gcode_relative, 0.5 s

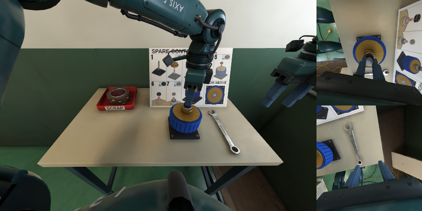R 408 -304 190, 0 0 -100, 14 -99 0, 53. L 426 -54 157, -1 1 -100, 98 -17 -1, 19. Base. Head 8 40. Camera 114 12 384, 76 11 -64, 14 -99 0

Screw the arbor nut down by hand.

T2 G91 G1 X0.1 Y0.1 Z0.2 A-0.6 B0.0 C-34.2 S12.5
